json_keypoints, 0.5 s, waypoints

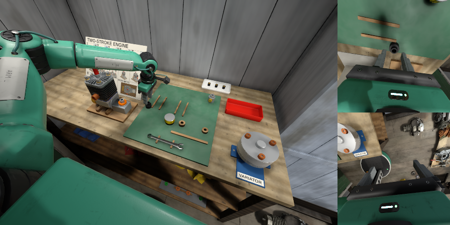R 397 -423 254, 0 0 -100, 0 -100 0, 110. L 601 340 68, 0 12 -99, -100 -2 0, 43. Base. Head 22 46. Camera 129 29 547, 64 26 -73, 37 -93 0
{"right": {"points": [397.1, -423.4, 373.7, 397.0, -358.2, 253.8, 397.0, -488.2, 253.7]}, "left": {"points": [600.7, 325.4, 187.2, 569.2, 339.7, 68.0, 632.5, 340.7, 68.2]}, "base": [0.0, 0.0, 0.000], "head": [0.381, 0.810]}

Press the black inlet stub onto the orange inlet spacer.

{"right": {"points": [397.3, -423.4, 373.6, 397.3, -358.3, 253.6, 397.2, -488.3, 253.5]}, "left": {"points": [600.4, 325.9, 145.7, 569.0, 340.2, 26.5, 632.2, 341.2, 26.7]}, "head": [0.379, 0.810]}
